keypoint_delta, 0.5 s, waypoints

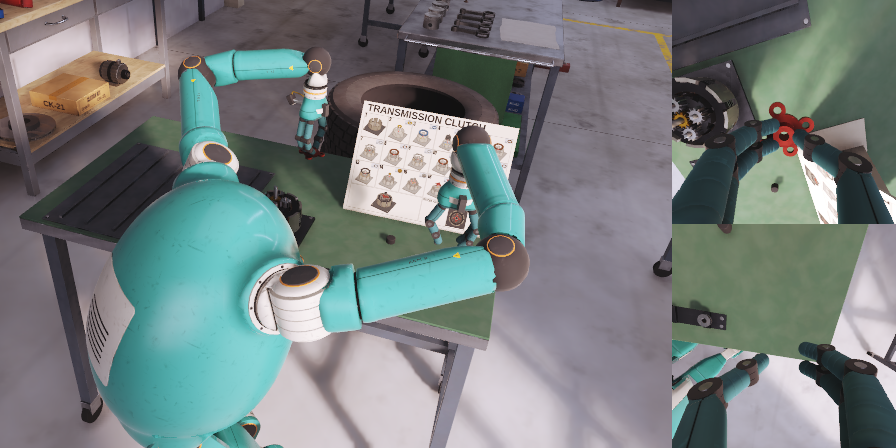R 311 773 1084, 0 100 1, 100 0 -6, 32, tips 0 -25 145, 12 24 146, -12 24 147. L -1 777 1474, 1 100 0, 57 -1 82, 13, tips 0 18 145, 12 -13 146, -12 -12 146. Base. Camera 945, 5 57 82, 100 -8 0

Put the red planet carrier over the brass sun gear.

R499500501498501499507500498t500499500i500500500m500500500 L500498494492500491507499511t500491496i500507497m500507497 B498499500
